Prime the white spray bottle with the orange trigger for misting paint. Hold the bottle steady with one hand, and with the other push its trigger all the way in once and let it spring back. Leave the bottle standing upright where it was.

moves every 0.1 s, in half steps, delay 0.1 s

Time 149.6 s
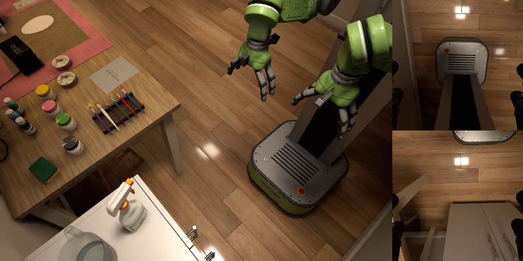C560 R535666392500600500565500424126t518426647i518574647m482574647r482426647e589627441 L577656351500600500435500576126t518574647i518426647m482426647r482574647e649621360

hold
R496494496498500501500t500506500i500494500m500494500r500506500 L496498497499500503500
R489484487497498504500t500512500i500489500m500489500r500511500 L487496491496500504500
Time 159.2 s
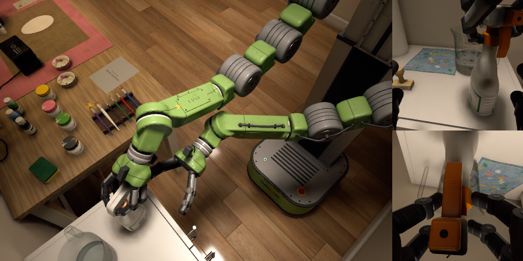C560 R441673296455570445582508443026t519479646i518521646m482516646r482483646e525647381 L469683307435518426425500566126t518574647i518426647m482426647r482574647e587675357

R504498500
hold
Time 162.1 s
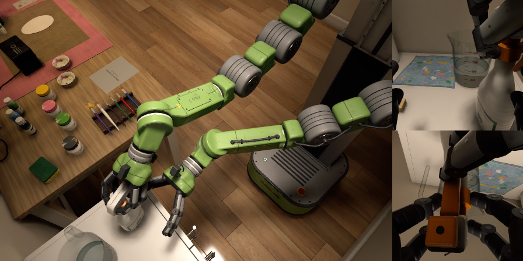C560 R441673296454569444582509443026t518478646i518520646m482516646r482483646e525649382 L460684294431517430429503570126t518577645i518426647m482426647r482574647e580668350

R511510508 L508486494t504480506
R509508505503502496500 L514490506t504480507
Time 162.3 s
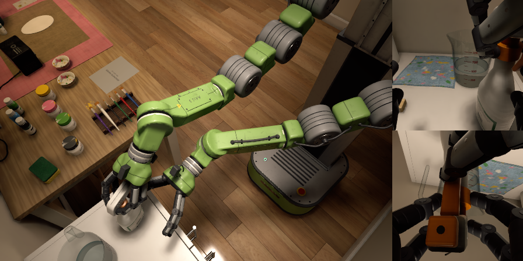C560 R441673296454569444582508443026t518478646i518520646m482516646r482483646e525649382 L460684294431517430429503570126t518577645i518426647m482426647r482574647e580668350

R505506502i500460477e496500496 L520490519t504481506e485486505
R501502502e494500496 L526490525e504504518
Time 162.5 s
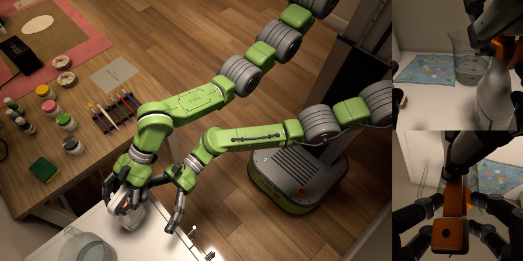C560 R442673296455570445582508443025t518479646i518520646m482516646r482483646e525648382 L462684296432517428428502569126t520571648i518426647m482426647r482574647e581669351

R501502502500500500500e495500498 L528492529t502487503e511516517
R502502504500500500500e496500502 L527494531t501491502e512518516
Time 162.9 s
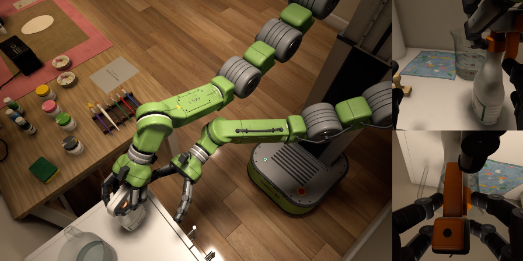C560 R441673296455570445582508443025t518479645i518521646m482516646r482483646e525649381 L467683303434517426425500567116t522558651i518426647m482426647r482574647e585673355

R503502501 L515498517t497514496
hold
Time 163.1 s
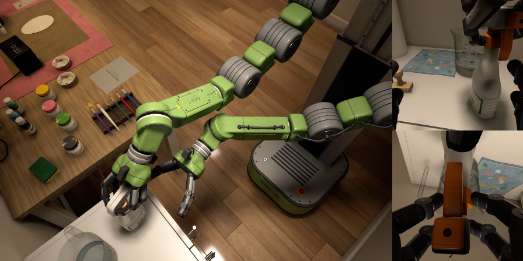C560 R441673296455570445582508443025t518479645i518521646m482516646r482483646e525649381 L469683306435517426425500566126t520569648i518426647m482426647r482574647e587675357

Lt499505498
L502500499
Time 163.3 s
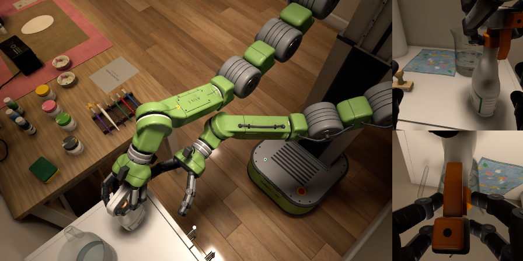C560 R441673296455570445582508443025t518479645i518521646m482516646r482483646e525649381 L469683306435517426425500566126t519573647i518426647m482426647r482574647e587675357

Rt500521491i500467484m500469483r500531484
Rt500507498i500488496m500488496r500512496
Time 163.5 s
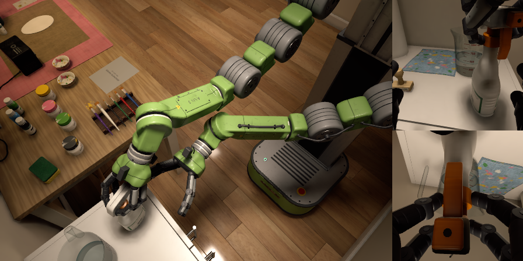C560 R441673296455570445582508443026t518479645i518521646m482516646r482483646e525649381 L468683306435517426425500566126t519574646i518426647m482426647r482574647e587675357

R504504500t500499500i500500501m500501500r500500501
Rt500499500i500501500m500501500r500499500
R505504502t500499500i500501500m500501500r500499500
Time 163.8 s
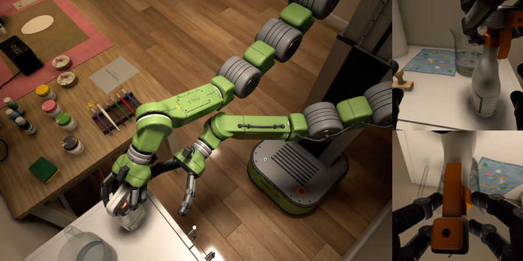C560 R441673296455570445582508443029t518477646i518522647m482518647r482481647e525649381 L469683306435517426425500566126t519574646i518426647m482426647r482574647e587675357

R504496504t500499499i500502499m500502499r500499499
R505486506t500495500i500506500m500507500r500494500
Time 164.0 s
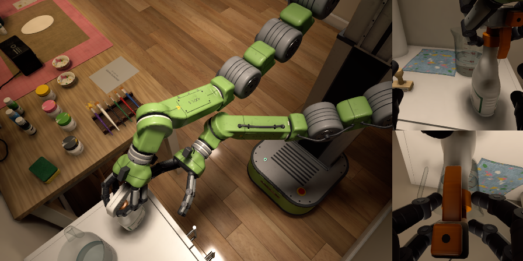C560 R441674296455570445582508443031t518476646i518523647m482519646r482480647e525649381 L468683306435517426425500566126t519574646i518426647m482426647r482574647e587675357

R510472511t500488501i500511500m500516500r500484500
R514462515t500483501i500515500m500519500r500477499 L505496502
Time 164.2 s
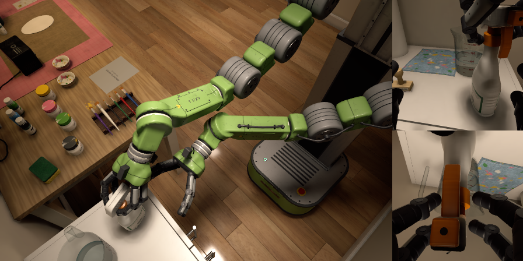C560 R442672297455570445582508443037t518473646i518526646m482522646r482477647e525649381 L468683306435517426425500566126t519574646i518426647m482426647r482574647e587675357

R513452518t500482500i500518500m500520500r500472498
R514450520t500482500i500519500m500519500r500480499
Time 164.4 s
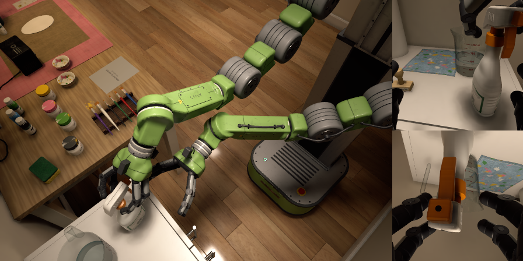C560 R443668298455570445582508443057t518462647i518535647m482535646r482462646e525650382 L469683306435517426425500566126t519574646i518426647m482426647r482574647e587675357

R515442522t500482500i500519500m500519500r500485500
R519438524t500482500i500518500m500519500r500487501 L503500501
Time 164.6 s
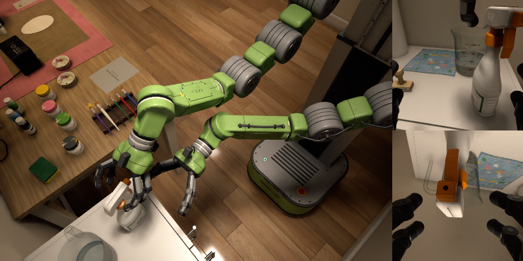C560 R444662301455570445582508443080t518451647i518547647m482546647r482449646e525650382 L469683306435517426425500566126t519574646i518426647m482426647r482574647e587675357

R519436524t500482500i500518500m500519500r500485501e493490499 Le497496499
R518440522t500485500i500518500m500518500r500484500
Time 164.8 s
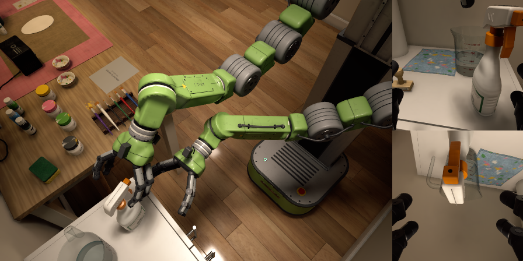C560 R446654304455570445582508443109t518436647i518561647m482561647r482438647e525649383 L469683306435517426425500566126t519574646i518426647m482426647r482574647e587675357

R513450518i500513500m500513500r500488500 L504496500
R511464513t500495500
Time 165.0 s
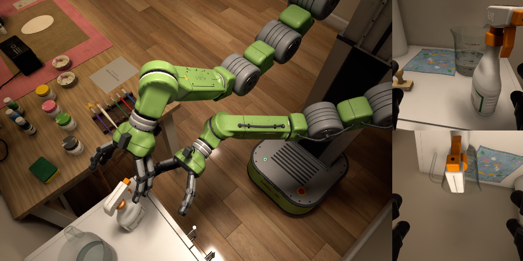C560 R447650305455570445582508443126t518428647i518570647m482570647r482430647e524648383 L469683306435517426425500566126t519574646i518426647m482426647r482574647e587675357

R506482508t500499500i500502500
hold
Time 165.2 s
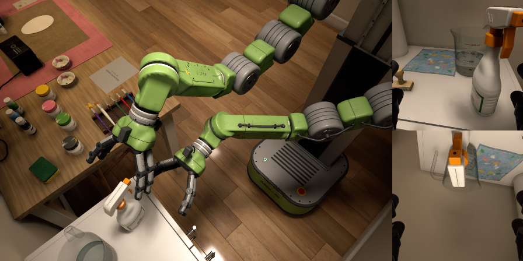C560 R448647307455570445582508443126t518426647i518574647m482574647r482426646e524647383 L469683306435517426425500566126t519574646i518426647m482426647r482574647e587675357

hold
hold
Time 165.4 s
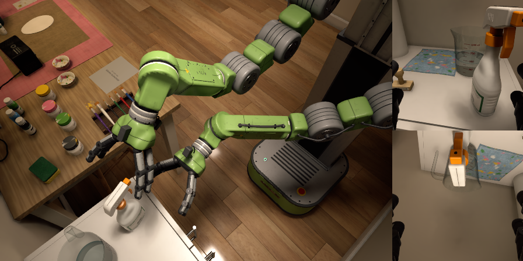C560 R448647307455570445582508443126t518426647i518574647m482574647r482426647e524647383 L469683306435517426425500566126t519574646i518426647m482426647r482574647e587675357

hold
R504496500
R506496499
R506496499
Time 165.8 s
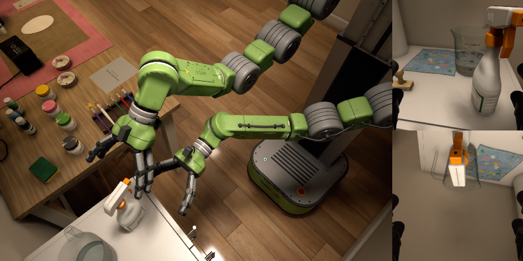C560 R448646307455570445582508443126t518426647i518574647m482574647r482426647e524646383 L469683306435517426425500566126t519574646i518426647m482426647r482574647e587675357

hold
hold
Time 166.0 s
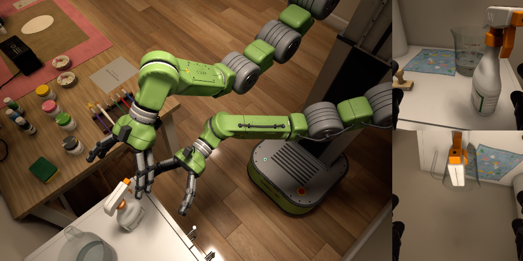C560 R448646307455570445582508443126t518426647i518574647m482574647r482426647e524646383 L469683306435517426425500566126t519574646i518426647m482426647r482574647e587675357

hold
hold
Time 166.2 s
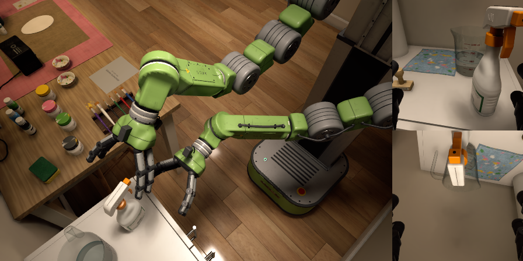C560 R448646307455570445582508443126t518426647i518574647m482574647r482426647e524646383 L469683306435517426425500566126t519574646i518426647m482426647r482574647e587675357

hold
hold
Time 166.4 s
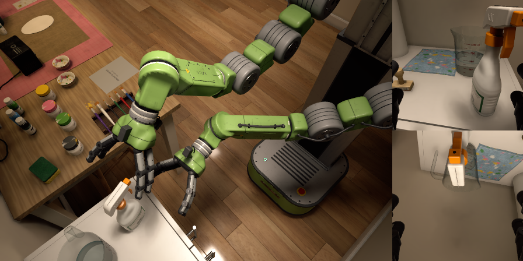C560 R448646307455570445582508443126t518426647i518574647m482574647r482426647e524646383 L469683306435517426425500566126t519574646i518426647m482426647r482574647e587675357

hold
hold
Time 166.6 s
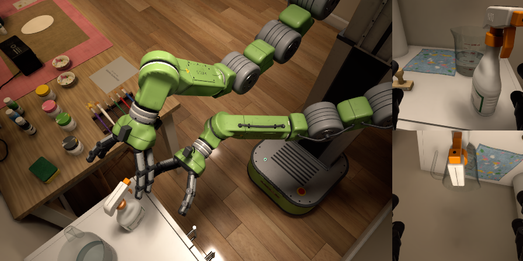C560 R448646307455570445582508443126t518426647i518574647m482574647r482426647e524646383 L469683306435517426425500566126t519574646i518426647m482426647r482574647e587675357

done
